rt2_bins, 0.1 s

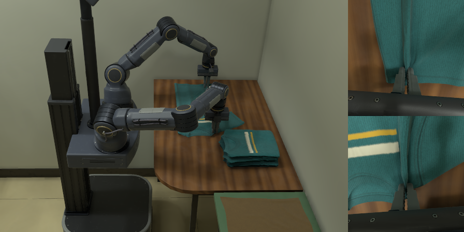R 541 -40 14, 1 0 -100, 100 0 1, 4. L 540 387 15, 1 4 -100, -100 0 -1, 4. Base. Camera 267 -1585 1163, 4 82 -57, 100 -3 3

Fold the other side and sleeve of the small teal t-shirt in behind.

0 128 128 130 128 128 128 242 128 128 130 128 128 129 242 128 128 128
